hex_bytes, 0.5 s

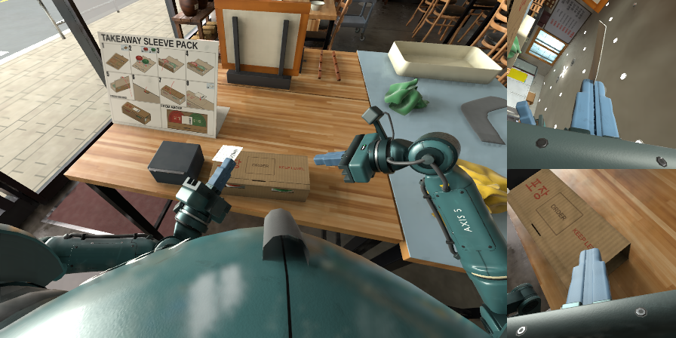R 164 373 320, -64 62 46, 58 0 81, 0. L -56 351 287, 47 -24 85, -44 -90 -1, 0. Base. Head 7 52. Camera 507, 0 79 62, 100 0 0

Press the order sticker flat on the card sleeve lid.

800800800800800800FF368B577A7884BC5C739FFF800800800800800
